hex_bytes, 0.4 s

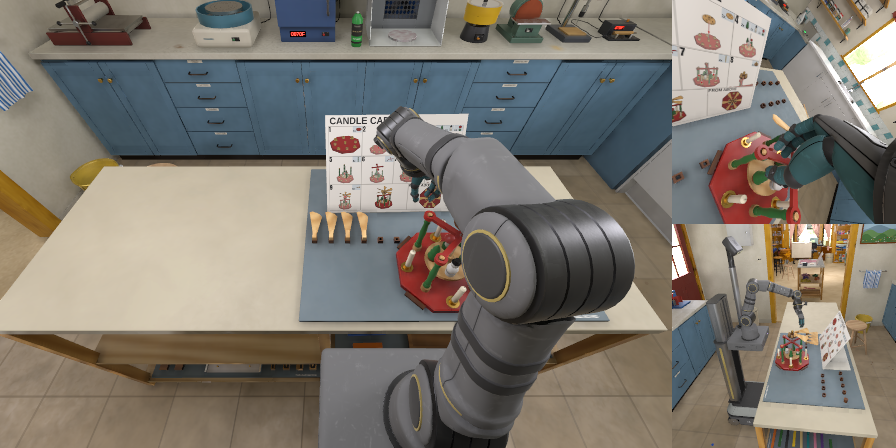R 199 467 451, -2 100 -6, 94 4 33, 21, tips 13 23 104, 21 56 105, 5 57 106. Base. Head 0 52. Camera 721, 0 78 62, 100 0 0

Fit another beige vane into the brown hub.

A1E61DB7B7F17EB9D6BA9800800800800800800800800800800800800800800
